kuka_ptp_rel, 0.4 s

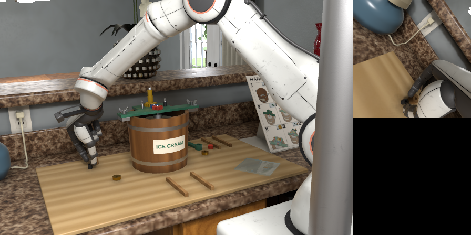R joints -31 38 85 -51 33 35, 728 317 48, 6 -20 -98, 96 27 0, 8, tips 21 45 177, 24 87 178, 7 62 106, -14 57 94, -30 55 85. Torso joints 572. Base. Camera -346 516 430, 88 -42 -24, -44 -90 -3

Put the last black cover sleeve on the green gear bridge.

PTP_REL {A1 -0.02, A2 0.86, A3 0.06, A4 -0.98, A5 -0.77, A6 1.56}
GRIP(7.7)
SET_index({index_x 1.1, index_y -0.2, index_z 0.1})
